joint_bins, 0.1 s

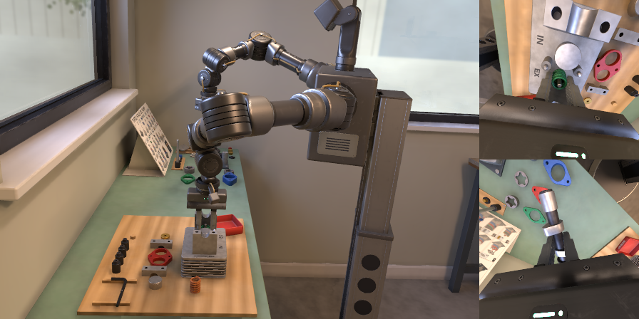R joints 114 21 -118 91 -71 21 -87, 571 -203 1126, 0 0 -100, -90 43 0, 18. L joints 96 57 -119 124 -67 -11 80, 394 369 965, 0 0 -100, 96 28 0, 27. Torso joints 850. Base. Camera 80 1431 1533, 20 -93 -30, -97 -22 6

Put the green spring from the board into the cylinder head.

128 128 128 128 128 128 128 18 128 128 128 128 128 128 128 34 128 128 128 128
